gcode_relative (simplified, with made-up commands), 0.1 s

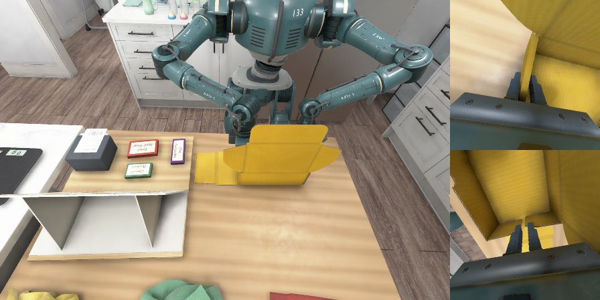R 495 -99 77, 1 -1 -100, 100 5 1, 13. L 483 118 30, 46 2 -89, 9 -100 2, 19. Base. Camera 954 -128 660, -64 -4 -77, -7 100 2

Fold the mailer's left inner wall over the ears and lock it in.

T1 G91 G1 X0.0 Y0.0 Z0.0 A0.0 B0.0 C0.0 S14.6
T2 G91 G1 X0.0 Y0.0 Z0.0 A0.0 B0.0 C-0.2 S10.6
